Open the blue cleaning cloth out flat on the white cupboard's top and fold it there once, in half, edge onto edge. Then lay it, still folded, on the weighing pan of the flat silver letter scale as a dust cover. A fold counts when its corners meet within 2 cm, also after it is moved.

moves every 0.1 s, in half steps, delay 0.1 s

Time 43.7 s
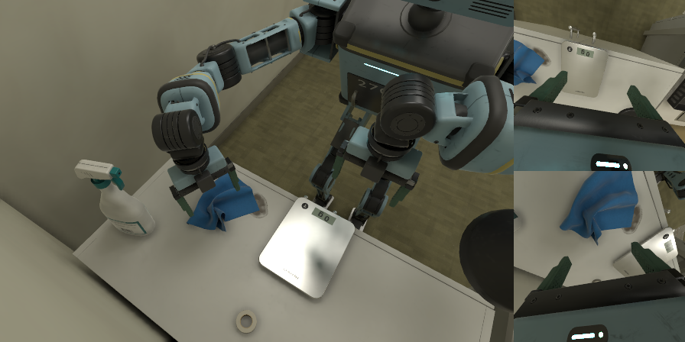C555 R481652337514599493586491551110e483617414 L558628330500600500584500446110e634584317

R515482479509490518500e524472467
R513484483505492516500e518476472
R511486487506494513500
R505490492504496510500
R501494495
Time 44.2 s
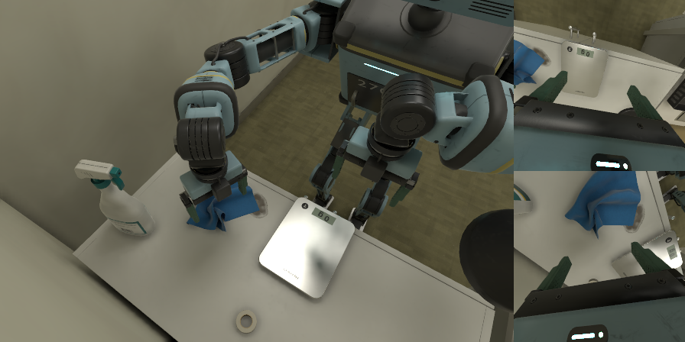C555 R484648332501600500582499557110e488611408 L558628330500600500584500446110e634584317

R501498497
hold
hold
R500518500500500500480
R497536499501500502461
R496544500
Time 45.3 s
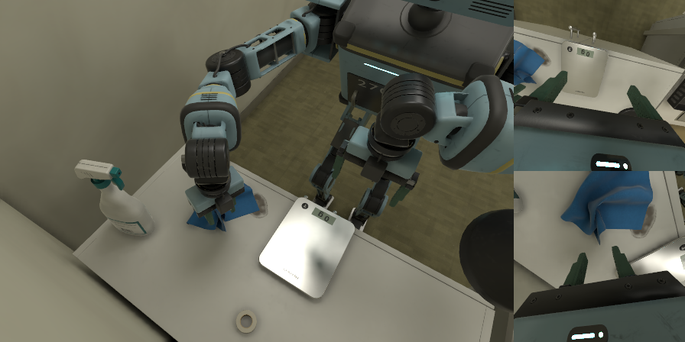C555 R484660332500600500582500557038e488617408 L558628330500600500584500446110e634584317

R497556499e499522503
R499566498e501526502
R497560499e503526501
R500546500
R500524500
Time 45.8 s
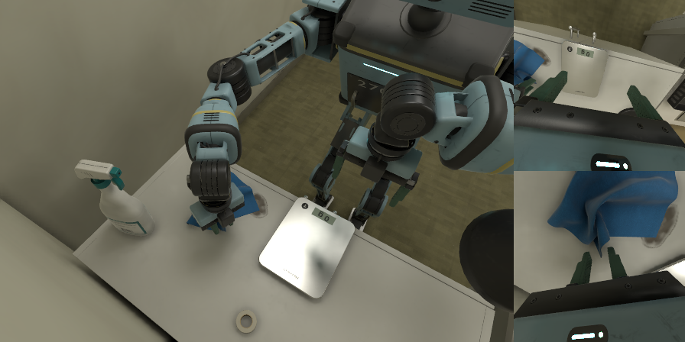C555 R483676332500600500582500557030e488624408 L558628330500600500584500446110e634584317

R500508500
hold
R500500500500500500490
hold
hold
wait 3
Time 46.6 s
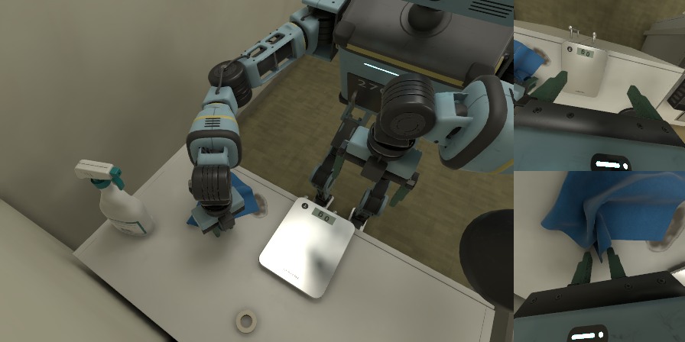C555 R483679332500600500582500557021e488626409 L558628330500600500584500446110e634584317

R500500500500500500490
hold
R500500500500500500490
hold
hold
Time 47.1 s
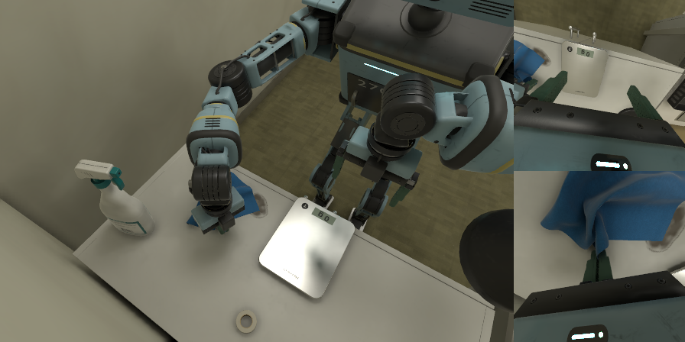C555 R483679332500600500582500557002e488626409 L558628330500600500584500446110e634584317

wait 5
R504494491495508508500
R507490481492516517500
R509488476489520521500
R509490473488520519500
R511494472488520522500
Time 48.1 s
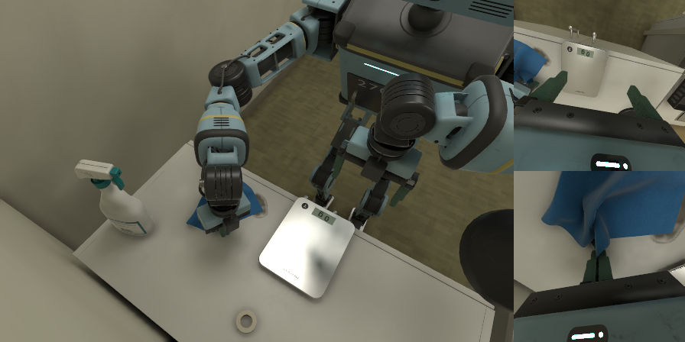C555 R484677328489599495587512549002e489625408 L558628330500600500584500446110e634584317

R513496471490522525500
R513498471491522527500
R512500469491522527500
R512504469491522527500
R513506471492520526500
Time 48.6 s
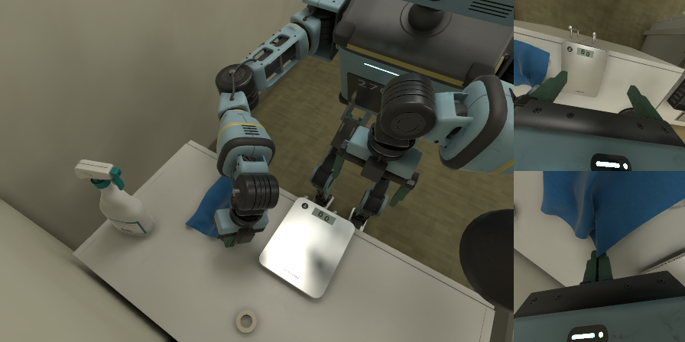C555 R488676320465593490589536528002e494625402 L558628330500600500584500446110e634584317

R509506473496518524500
R510508475497518523500
R509508476497516523500
R508508479496514521500
R504504488497510514500
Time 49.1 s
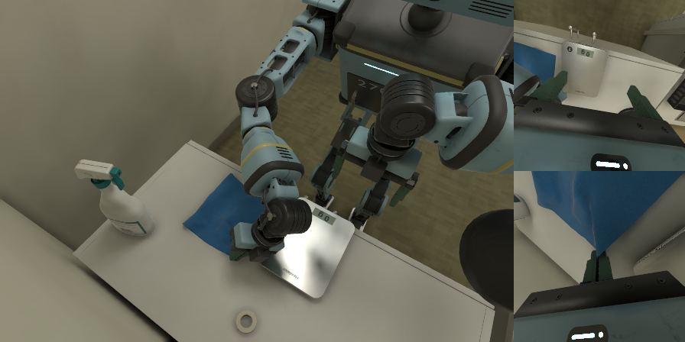C555 R491678312442581494581558510002e510626390 L558628330500600500584500446110e634584317

R502502496
hold
hold
R495494499500500500518
R487484501
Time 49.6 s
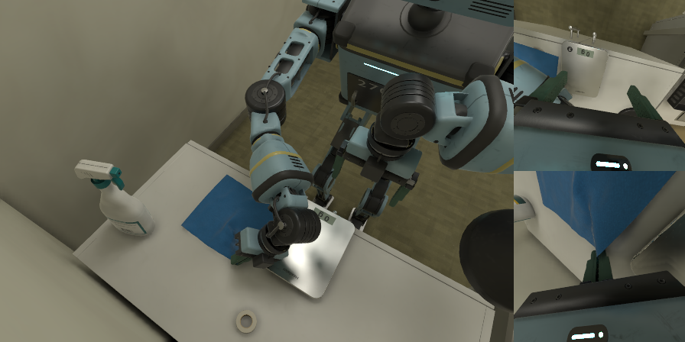C555 R491679311438579495578562507002e511626389 L558628330500600500584500446110e634584317

R487464510
R492448521502498499500e463468520
R493452539503490493500
R494472560506482487500 L498502501500498500493
R492490568510476482500 L491518505503486501500
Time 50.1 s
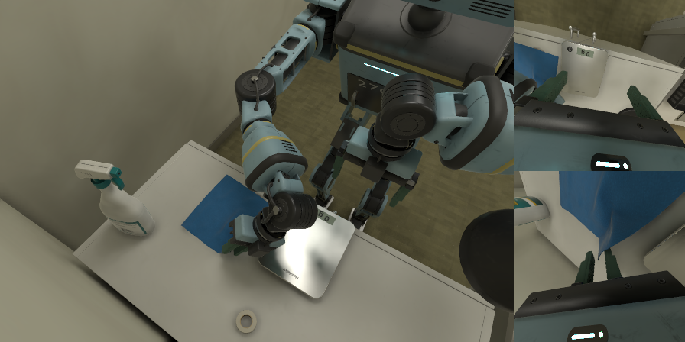C555 R489668318441581493580559512020e498621398 L558628330500600500584500446110e634584317

R492498568511474479503 L482538509505472501485
R494504567512474478500 L480546510507466500500
R496504566512474478500 L478544511507464500493
R497504568512474478500e454498566 L477542512505464501500
R494504567511474479500e457496568 L475542513505466501492
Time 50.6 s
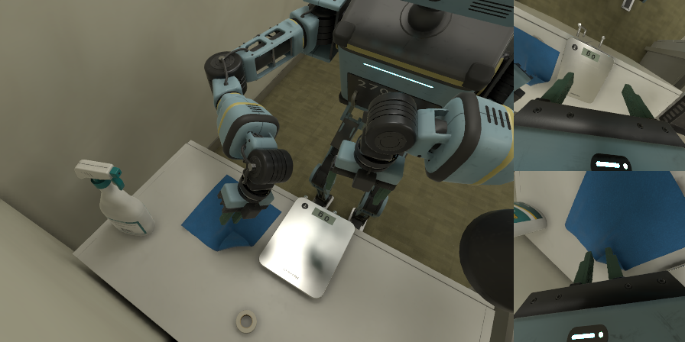C555 R487668336460591490583541537023e482621416 L553638332498600505596503472088e630590317

R494504567511472479500 L472540512508466502500
R495504569511472479503 L472540512508466502493
R495502569511474479500 L471540513507466500500
R495502569514474480500 L469538514505466501492
R495504569514474480500 L467536515507466503500e478514506
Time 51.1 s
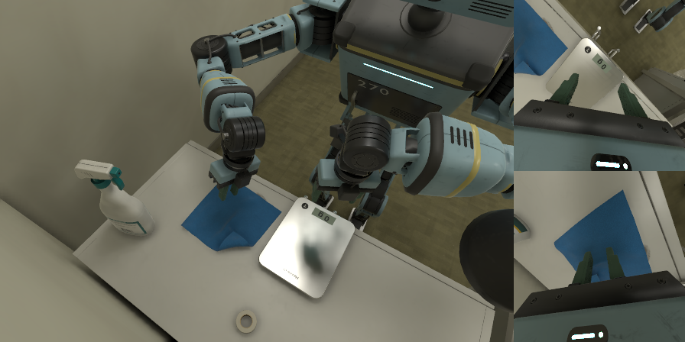C555 R485669355481598492576520561026e473621435 L546649336495599511600505505066e624596317

R495504569511474479500 L466534514508466502493e481512507
R496502566511474479500 L466534514507466500500
R496500559510478482503 L464532515505466501492
R498500534505486490500 L462530514505464501500
R499500510 L460528515507464500493
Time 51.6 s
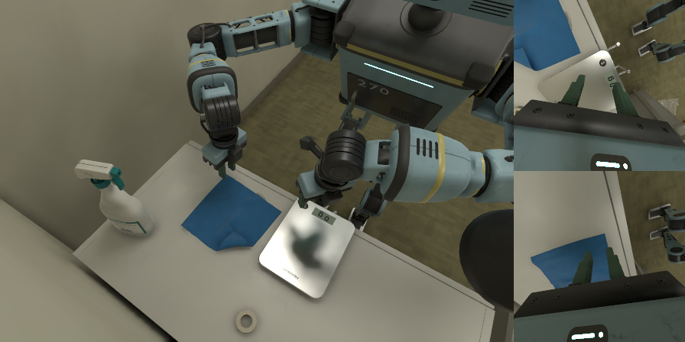C555 R484670371499600499563501578027e470621447 L537658339490599514594505534050e619599319

L458528516508466502500
L458526516507466503492
L458524516505466501500
L458522516507466500493
L458522516507466500500
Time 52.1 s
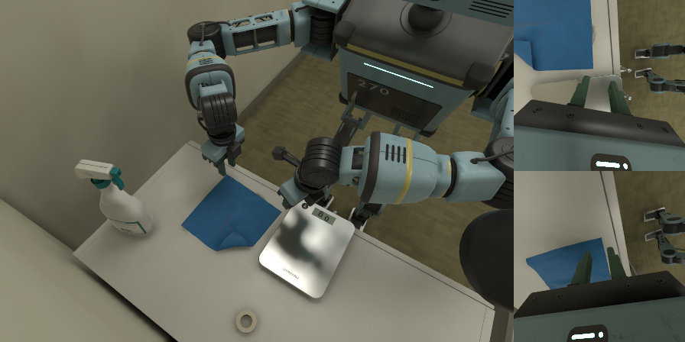C555 R484670373500600500561500579029e470621448 L526665343484597516577502563035e610604324

L460520515505468501500
L475510508503480501500
hold
L500500500
hold
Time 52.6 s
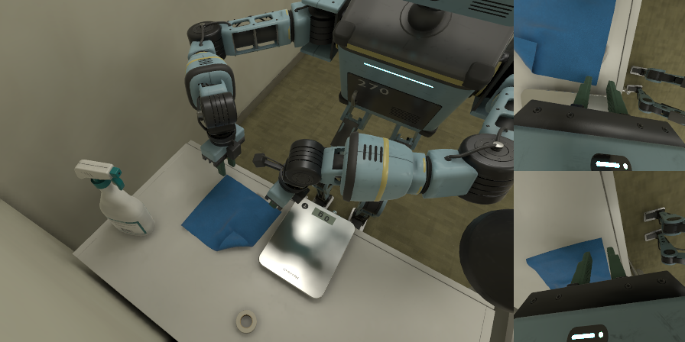C555 R484670373500600500561500579029e470621448 L518669346480597516561499579028e605607328

R500500496500498500500 L503500498
R502502473502486499500 L519496489
R505502447500474500500 L537492480
R509504434500468500500 L548492471
R508504432500466500500 L551492471e551484469
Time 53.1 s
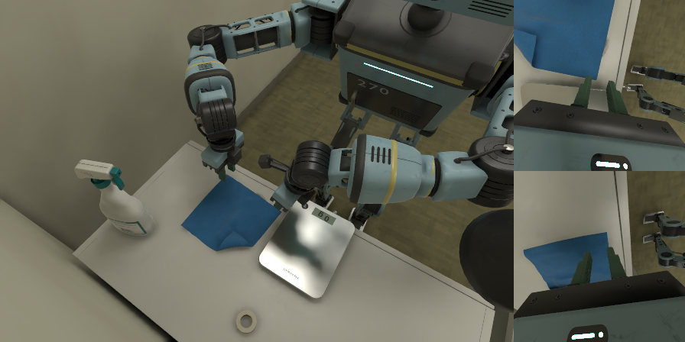C555 R485670367500600500553500585029e471622442 L522668344480597516562500579028e609606325

R508504432500466500500 L542492477500500500500
R508504432498466501500e523492434 L533494482
R507506430498466501500 L520496490
R508504429498466501500 L507498496
R508504432500466500500
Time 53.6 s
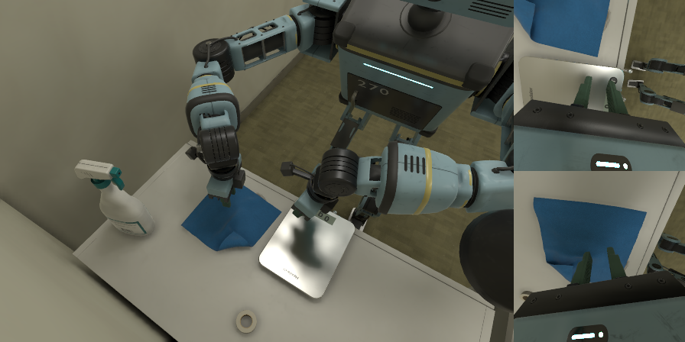C555 R487671346500600501520499598029e480621420 L532666338480597516562500579028e619603318

R508504432500466500500
R507504435498468501500
R506504445498472501500
R503502467498482501500
R502500487
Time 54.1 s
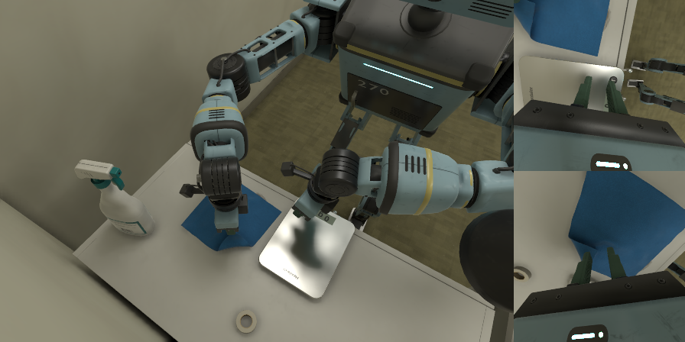C555 R489672329500600501490499600029e490620406 L532666338480597516562500579028e619603319

hold
R500500500
R499502503497500499496
R500508504486500499500
R500514507473500498494
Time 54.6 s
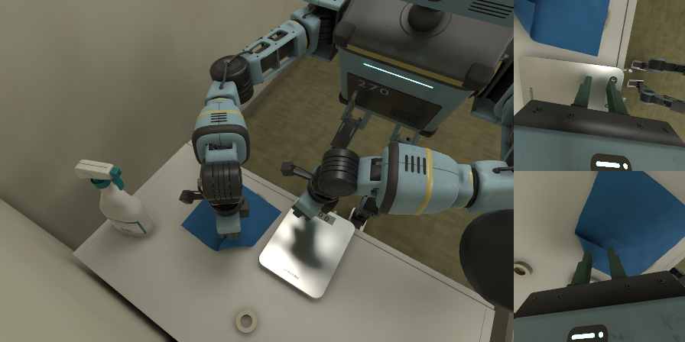C555 R489672328500600500489500599028e490620406 L532666338480597516562500579028e619603319

R500520504467500497500
R500522500467500497500
R502524499475500497500e476518545
R501524497482500497500e486514530
R502518499
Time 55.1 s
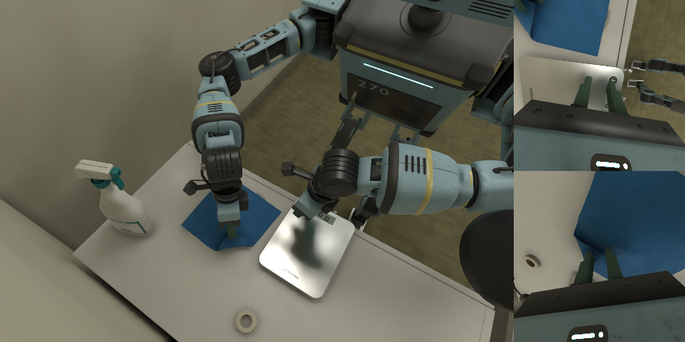C555 R489678329503596472490528595022e480628422 L532666338480597516562500579028e619603319

R500506500
hold
hold
R501498495500500500512
R500494488
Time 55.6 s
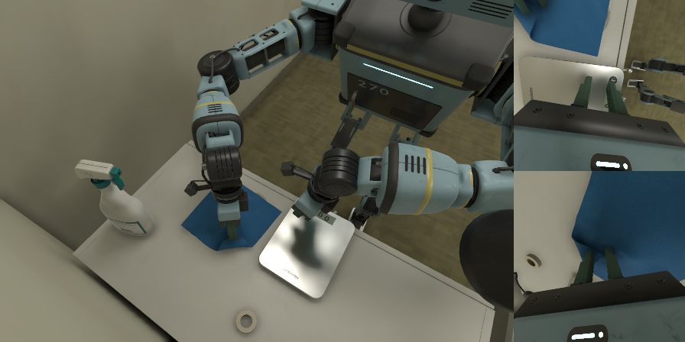C555 R490680329503595470490530595022e480628422 L532666338480597516562500579028e619603319

R501494486
R500498488
R503500489
R501500490
R500500493
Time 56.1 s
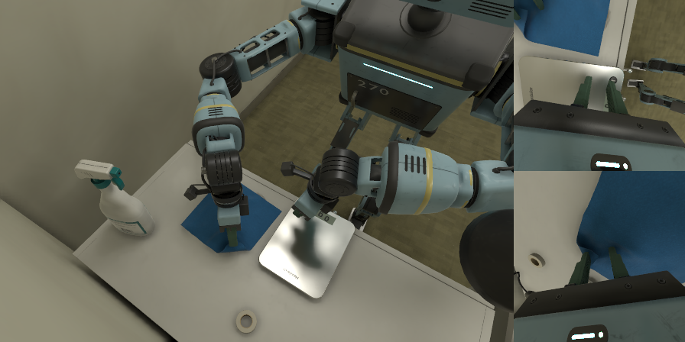C555 R490679325503595470490530595034e481628419 L532666338480597516562500579028e619603319

hold
hold
hold
R500500493503500501500
R502500485
R504500479504500500500
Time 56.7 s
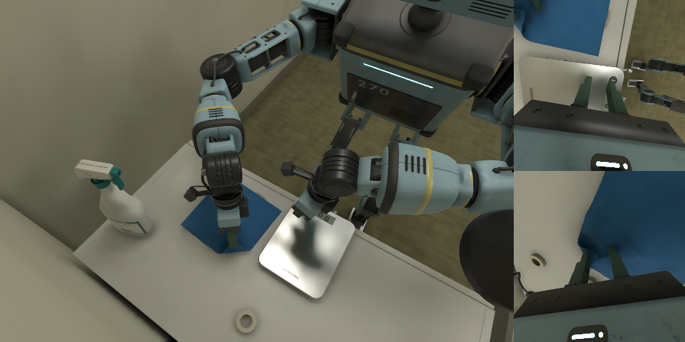C555 R490679324503595470490530595034e482628418 L532666338480597516562500579028e619603319

R503502477507500500500
R503502475507500500500
R503502475507500500500
R503502477505500501500
R502500480504500502500
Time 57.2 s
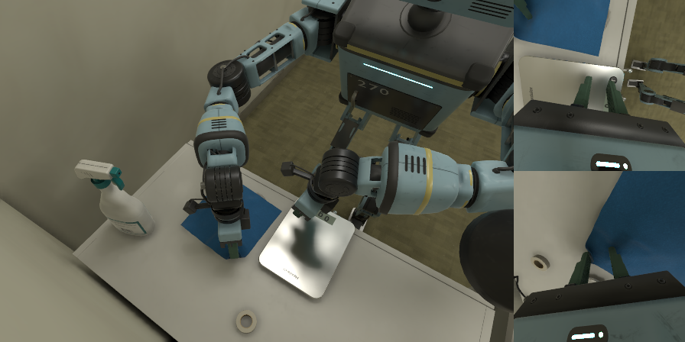C555 R491679317503597477490524597034e490626407 L532666338480597516562500579028e619603319

hold
hold
hold
R502502487
R504502472
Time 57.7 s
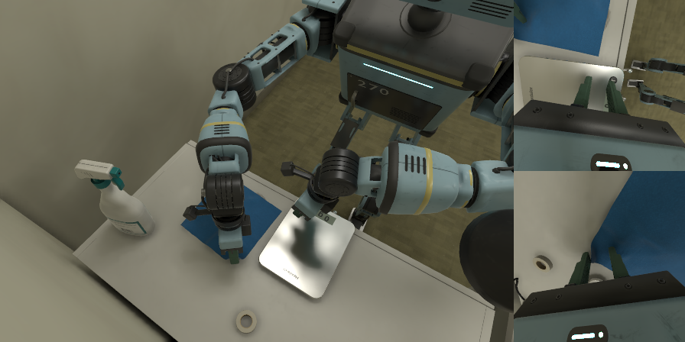C555 R491679315502597478489522597034e492625404 L532666338480597516562500579028e619603319

R504500465
R504500465
R503498467500500500500
R503496467
R503492470
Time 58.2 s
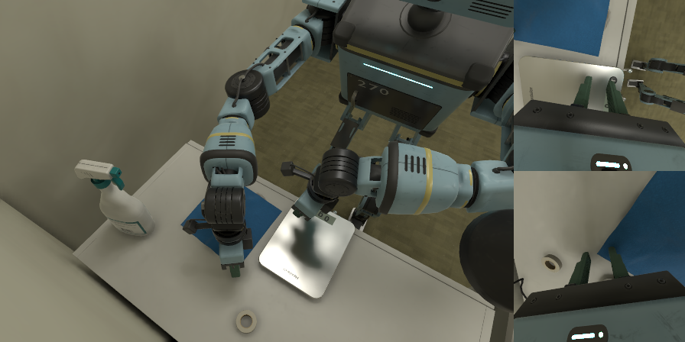C555 R492679307502598478489522597034e501624396 L532666338480597516562500579028e619603319

R503482477
R501462490
R499448503500502500497
R497452525502506499500
R494462544503508498500
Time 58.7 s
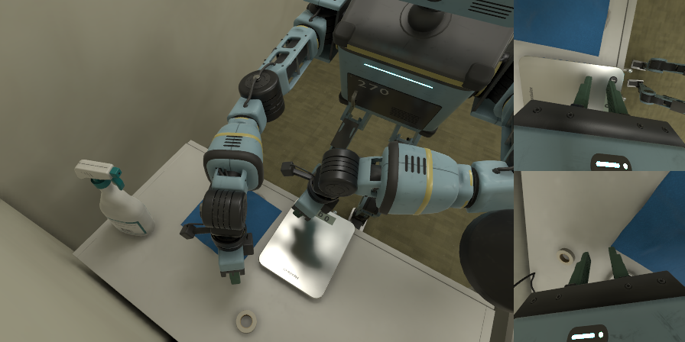C555 R492670303502598478491522597031e504618392 L532666338480597516562500579028e619603319

R492472559504512500500e430496557
R491486578506522499500e424500572
R491500597510530496500e425506581
R489510605511532495497
R488510606511532495500
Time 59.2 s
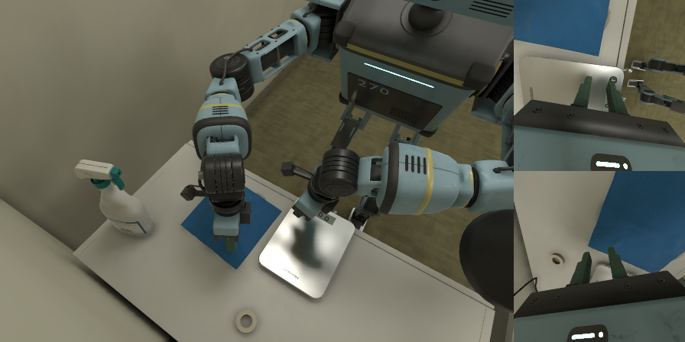C555 R490666324499599483510517598031e485619412 L532667338480597516562500579028e619603319

R488508606511534495500
R490510607512534497500 L497500502
R490508607511534498500 L480504510
R489508605510534496497e468502583 L465506519500500500497
R488508603511532495500e474496579 L452508525
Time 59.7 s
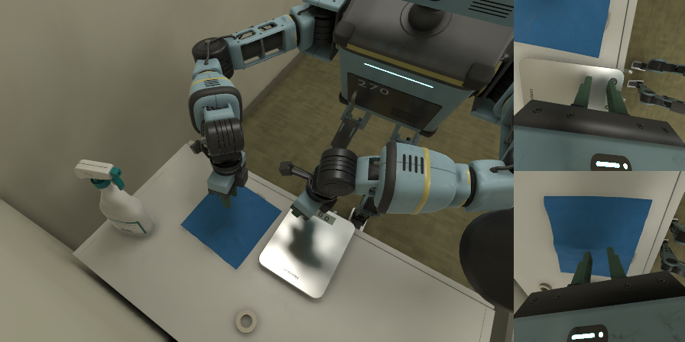C555 R487668352498600492540508591025e473621435 L529667340480597516562500579028e615604321

R490510598511530495500 L450510526
R493508584510526496500 L458510523
R495504564508520498500 L466506516
R498502534503512498500 L482502509
R499502510502504499500
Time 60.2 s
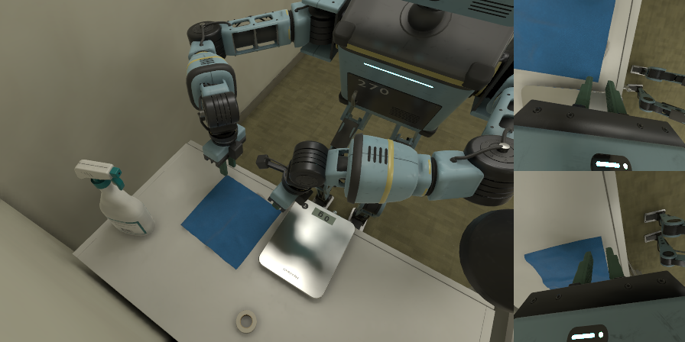C555 R485669374499600500560501580025e470621449 L518669345480597516562500579025e606606327

hold
R501500497
hold
R500500500 L500500500
R500518500 L500518500
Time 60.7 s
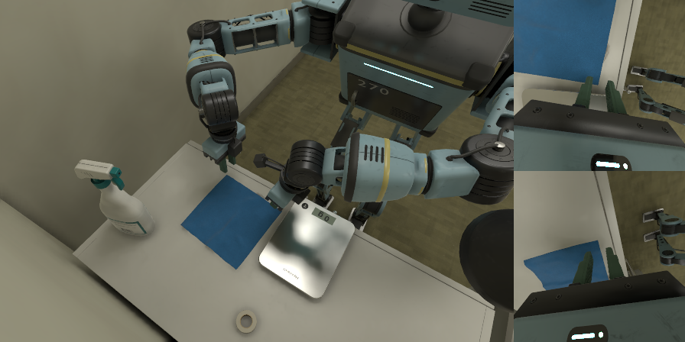C555 R485669375500600500562500579025e470621450 L518669346480597516562500579025e605606327

R499544498 L501544502
R499558498500498500500 L502556503500498500500
R500552500 L501550502
R501534502 L501534502
R500514500 L501514502
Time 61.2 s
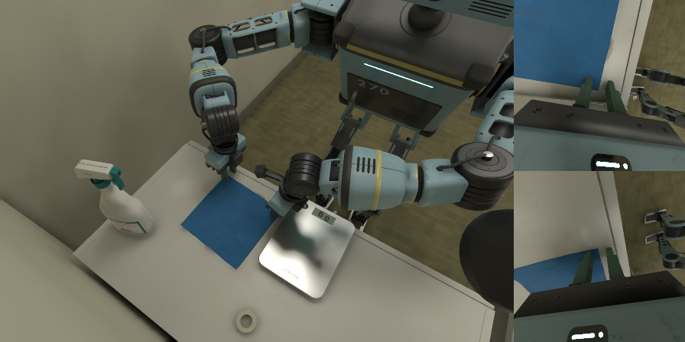C555 R485681375500600500561500579025e470626450 L518680346479597515561501579025e605612327

hold
hold
R500504500502500499491 L503508501502500499491
R500502500502500499484 L503504501502500499484
hold
L500504500501500497497
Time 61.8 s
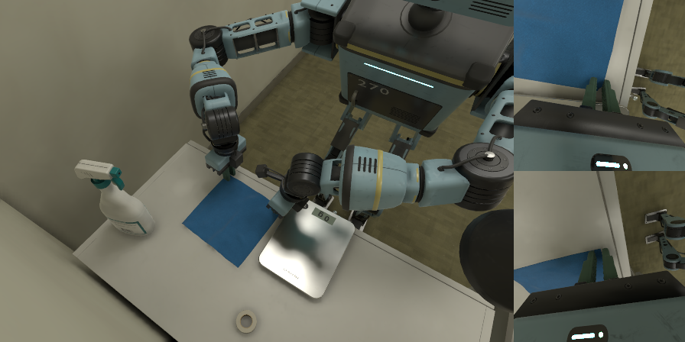C555 R485681375500600500561500579008e470626450 L518679346478596515561501579009e605612327

hold
L501504502502500499507
hold
hold
hold
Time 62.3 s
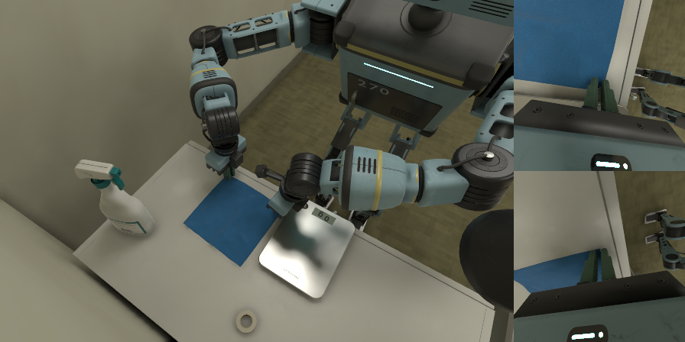C555 R485681375500600501561500579008e470626450 L518679346479597516561500579007e605612327

R500502500500500500495 L500504500500500500495
hold
hold
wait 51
R498496501 L500498500
R498490501 L500492500501500497514
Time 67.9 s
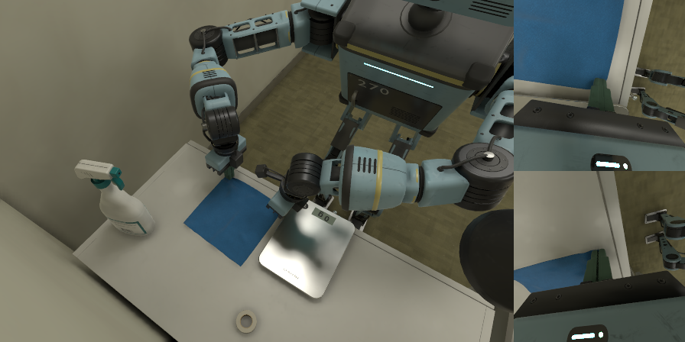C555 R485681375500600500561500580001e470626450 L518679346479596515561501579000e605612327

R500484500 L502486503495500496500
R502484499 L503482505491498496525
R500490500 L503484505488498496500
L503486505488498496500
L502492503492500498500
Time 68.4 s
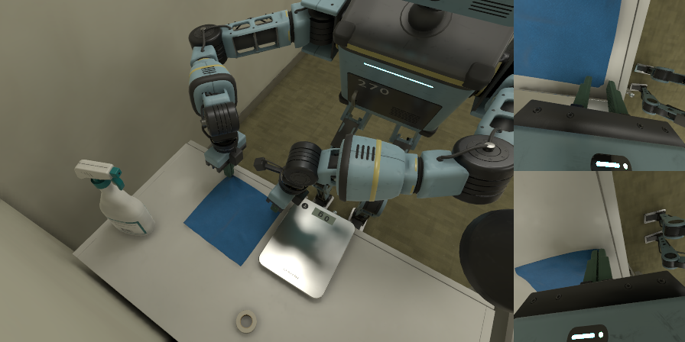C555 R485678375500600501561500580001e470625450 L519676347482598509560504580028e603608329

hold
hold
hold
L499512503
L501524506
L501526506
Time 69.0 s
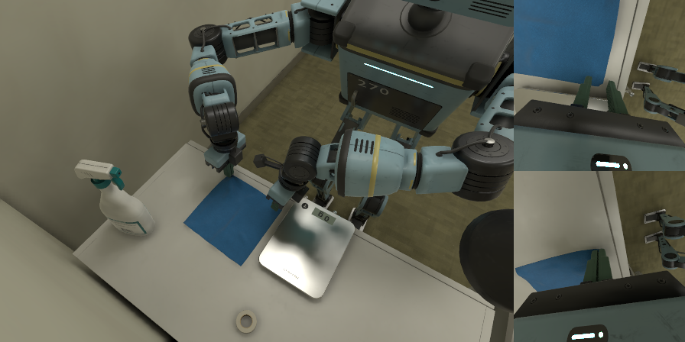C555 R485678375500600501561500579001e470625450 L519676348483598506560506580028e603607329

L500520504500500500490
L498510501
L496504498500500500486
L495504496
L498504497502500499495
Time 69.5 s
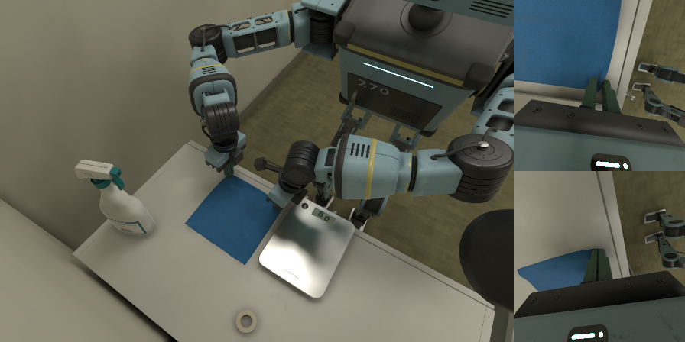C555 R485678375500600501561500579001e470625450 L519680348483598506560506580010e602609330

L498504497500500500495
L498504497
L498504497
hold
hold
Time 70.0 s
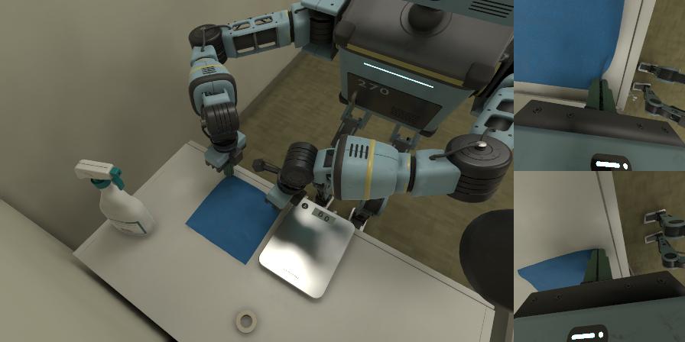C555 R485678375500600501561500579001e470625450 L518680347483598506560506580003e602609330

R512498516e497492514 L509488515e503482498
R524494532e495490526 L521474534e509468495
R534490545e496492535 L528472549e514468492
R537486550502500499500 L532476553501498502500e512472493
R528474542505498497500 L528470542502498503500
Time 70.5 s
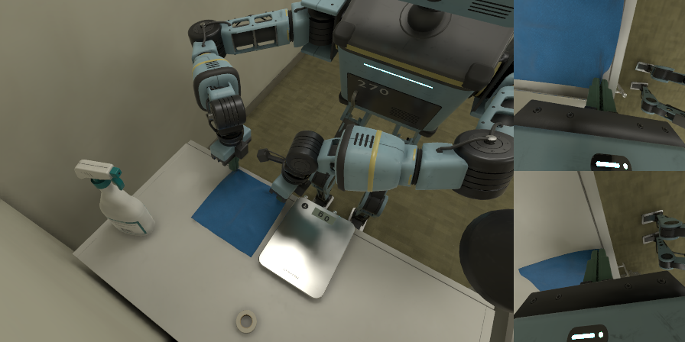C555 R491676382500600500561500580001e469623457 L523675355482598506560506580002e604603329

R515458524506496494500 L516458523503498505500
R496450490506496494500 L495450491502496508500
R476448461507498496500 L473448460502496508500
R466456444507498496500 L461456444502496508500
R462468441506496494500 L461468440502496508500
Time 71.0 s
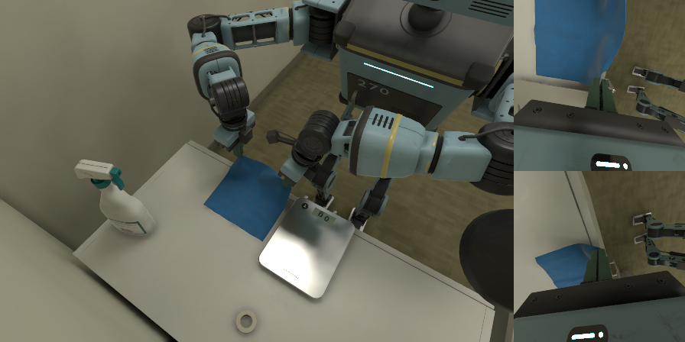C555 R490664381503600506559493581001e470619450 L522663354476597507557508582002e608598327

R464482445507496496500 L462482446502496508500
R467496450507496496500 L464498449502494508500
R470512455505496497500 L470514455502496508500
R472524458503498498500 L473524460501498506500
R475534464503498498500e512504462 L474532465500498504500
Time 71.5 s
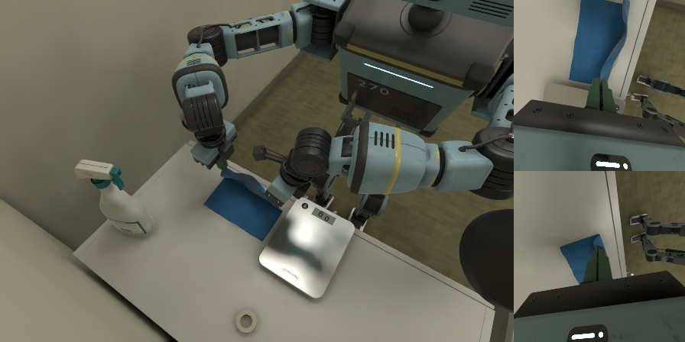C555 R482662368508599512555486582001e472619438 L513661341469595509553510584002e607602327

R481538469 L478536469500496504500
R489524481 L489524481
R496508493500500500500
L498500501
hold
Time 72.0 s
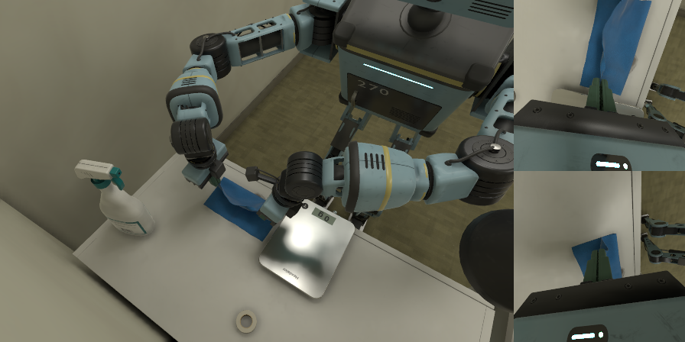C555 R477669361509599514554484582001e475620431 L509667335467594509552511585002e604608328

hold
hold
R493510488503500498500 L496510490502500499500
R485522476507500496500 L492522479504500500500
R484526470509500495500 L489528474506502499500
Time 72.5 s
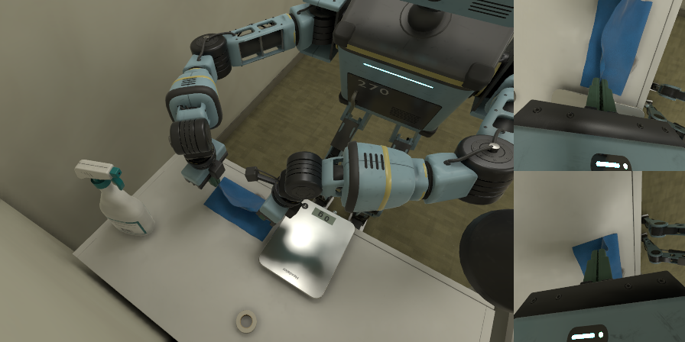C555 R477669360509598514554483582001e475620429 L509668334467594509551510585002e604609328

R485524472507498496500 L488526472
R484524474505498497500 L486524478503500501500
R484524474503500498500 L489524478502500499500
R486524473 L490524476
R485522476 L489522478
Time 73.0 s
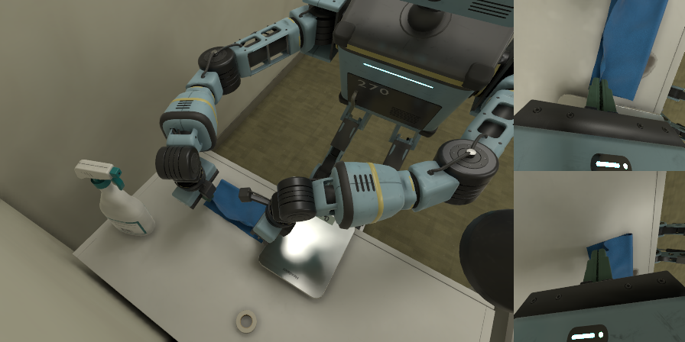C555 R472677352513597521553475581001e483623415 L505676326468594513553507585002e598617333

R492514486 L493512488
hold
hold
hold
R496498493500500500513 L496500493500500500511
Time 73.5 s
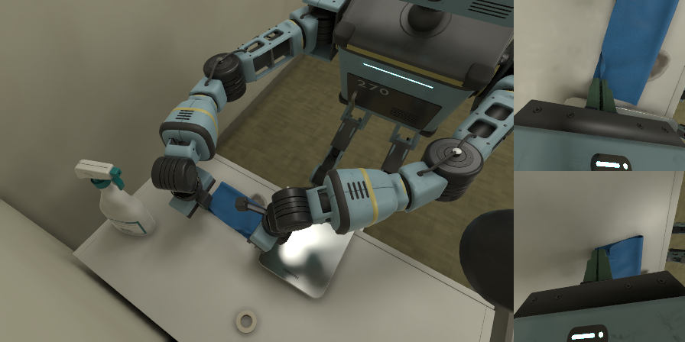C555 R470679350513597521553476581001e485623412 L504678324468594512552507585002e597618335

R493498488500500500527 L493500488500500500526
R492498486 L490500487
R493498488 L492500486
R495498491
L499500498
